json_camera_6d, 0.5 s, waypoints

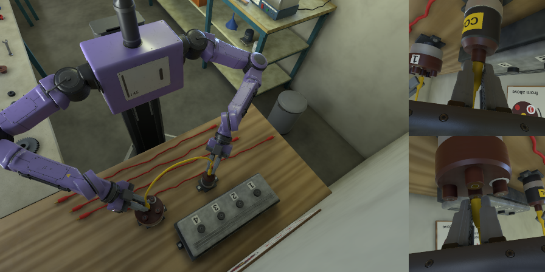R -217 252 824, 66 48 57, 11 -82 56, 14. L 27 136 921, -34 92 21, 91 38 -18, 15. Base. Camera 988, 7 -53 -85
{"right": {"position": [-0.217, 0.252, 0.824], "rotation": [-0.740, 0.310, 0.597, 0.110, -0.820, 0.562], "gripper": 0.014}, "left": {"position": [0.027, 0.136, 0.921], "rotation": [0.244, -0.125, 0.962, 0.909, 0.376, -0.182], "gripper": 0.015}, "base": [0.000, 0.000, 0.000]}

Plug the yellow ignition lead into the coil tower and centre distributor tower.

{"right": {"position": [-0.219, 0.264, 0.839], "rotation": [-0.744, 0.276, 0.608, 0.114, -0.844, 0.523], "gripper": 0.000}, "left": {"position": [0.028, 0.138, 0.921], "rotation": [0.246, -0.169, 0.954, 0.907, 0.387, -0.166], "gripper": 0.000}, "base": [0.000, 0.000, 0.000]}
